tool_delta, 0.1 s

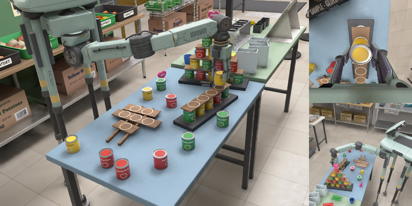R 261 623 1351, 0 100 0, 72 0 -70, 52. Base. Camera 769, -4 48 87, 100 8 0

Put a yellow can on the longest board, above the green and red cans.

R500500502500500500491 B500500500
